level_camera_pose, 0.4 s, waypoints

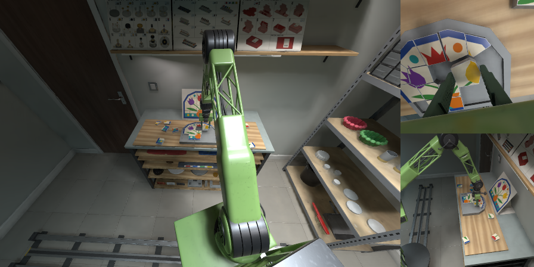R 46 789 872, 0 100 0, 100 0 -2, 53. Base. Camera 1740, 0 70 71, 100 0 0
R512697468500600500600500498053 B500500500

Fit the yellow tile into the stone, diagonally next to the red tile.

R511698468500600500600500498043
